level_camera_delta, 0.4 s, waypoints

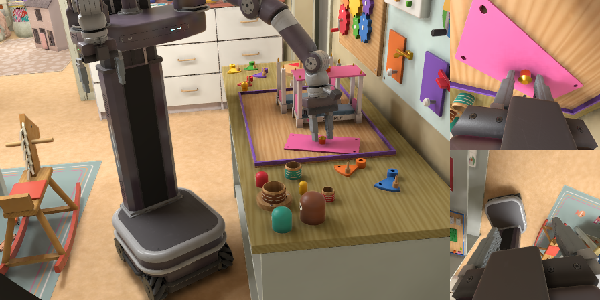R -371 413 1284, 0 100 0, -84 0 -54, 94. L 254 632 1308, 6 97 -25, 98 0 22, 36. Base. Camera 667, -3 45 89, 100 7 0

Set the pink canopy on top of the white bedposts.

R500500500500500500500 L500507500500500500500 B500500500
